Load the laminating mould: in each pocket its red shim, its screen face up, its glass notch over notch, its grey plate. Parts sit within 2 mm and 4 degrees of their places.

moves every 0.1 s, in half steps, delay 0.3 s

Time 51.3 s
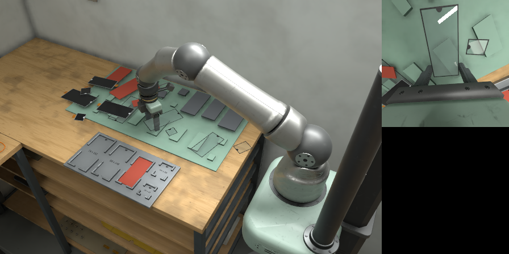C544 R458740514500600500551500414070e499628453

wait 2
R515480510
R533460520500500500503
R545460527
R545474527
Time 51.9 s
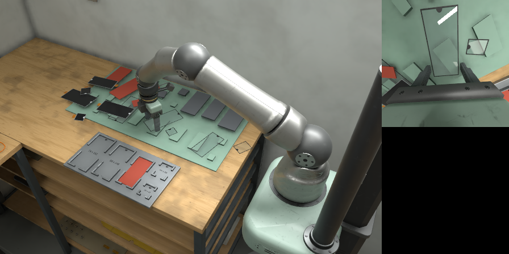C544 R458740514501600500552500414074e500627453

R533486520
R517492511
R506498502500498500500
R502500501
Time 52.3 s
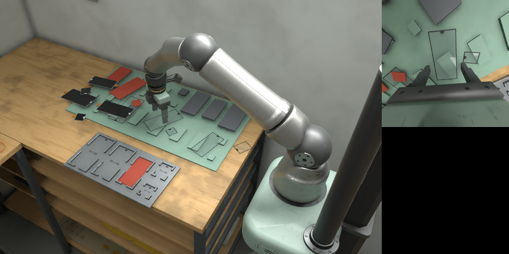C544 R467733519500600500552500414077e504622455

R502500501
hold
hold
hold
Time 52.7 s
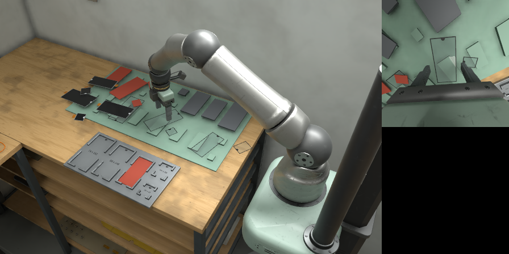C544 R469732520500600500552500415077e505621456

R498518499
R498536499
R500538500
R500528500499502502500
R500520500
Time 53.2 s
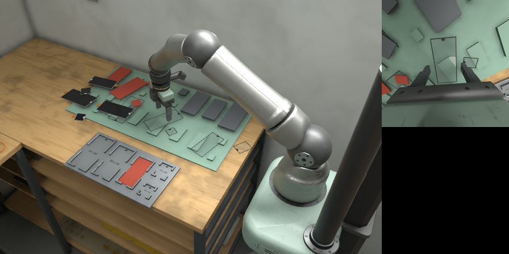C544 R469733520500600500552500415077e505622456

R499512502500500500500
R500506500
hold
hold
